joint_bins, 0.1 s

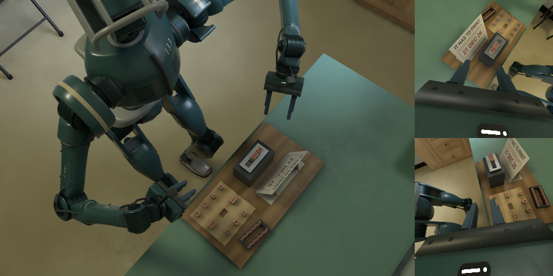R joints 12 41 -3 121 -86 91 -46, 366 -167 191, 3 79 -61, 100 -6 -3, 27. L joints 96 74 -100 123 -77 48 -22, 422 193 218, 27 -57 -77, -90 -43 -1, 60. Torso joints 418. Base. Camera 723 -353 1352, -33 27 -90, 75 66 -7

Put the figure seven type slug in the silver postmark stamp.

134 122 111 121 110 127 124 56 129 134 129 129 129 130 128 138 128 128 128 128
